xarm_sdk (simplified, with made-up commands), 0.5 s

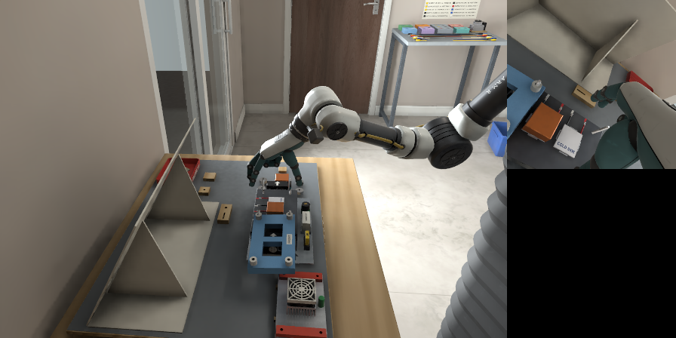R 522 -369 959, 0 0 -100, 95 -31 0, 96, tips 15 -12 123, 24 106 124, 6 106 125, -10 40 66, -21 39 59. Base. Camera 728 378 1466, -17 -84 -52, -98 21 -2
arm.set_servo_cartesian([522.1, -368.8, 959.2, -179.9, -0.2, 72.0])
arm.set_gripper_position(850)
arm.move_thumb(14.8, -11.7, 122.8)
arm.move_index(23.7, 106.0, 124.0)
arm.move_middle(6.1, 106.0, 125.2)
arm.move_ring(-9.8, 40.0, 65.7)
arm.move_little(-21.5, 39.1, 59.3)
base.move(0.0, 0.0, 0.0)

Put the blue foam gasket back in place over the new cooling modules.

arm.set_servo_cartesian([533.7, -333.5, 961.7, -179.9, -0.2, 72.0])
arm.move_thumb(14.6, -12.0, 122.6)
arm.move_index(23.8, 105.8, 123.8)
arm.move_middle(6.2, 106.6, 125.1)
arm.move_little(-21.1, 39.2, 59.2)
base.move(0.0, -0.1, 0.0)
